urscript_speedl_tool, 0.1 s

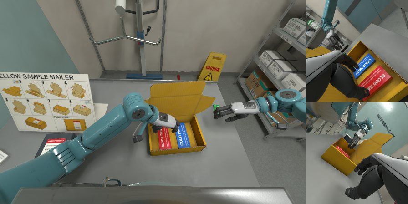R 326 493 288, -36 93 9, -93 -36 9, 51, tips 15 14 124, 21 79 125, 4 79 125. L 51 494 227, 0 100 9, -100 1 -10, 61, tips 15 -8 124, 21 -85 125, 4 -85 125. Base. Head 0 52. Camera 1452, 0 79 61, 100 0 0

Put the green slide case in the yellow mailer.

speedl(in_tool([-0.178, -0.074, 0.052, 0.57, -0.06, 0.12]), a=5) # right
rq_move(126) # right
set_thumb([0.000, 0.000, 0.000]) # right
set_index([0.000, -0.014, 0.000]) # right
set_middle([0.003, -0.010, 0.000]) # right
speedl(in_tool([-0.011, 0.167, -0.049, 0.00, 0.00, 0.00]), a=5) # left
rq_move(91) # left
set_thumb([0.000, 0.000, 0.000]) # left
set_index([0.000, 0.000, 0.000]) # left
set_middle([0.000, 0.000, 0.000]) # left
set_base([0.000, 0.000, 0.00])
set_head([0.00, 0.00])
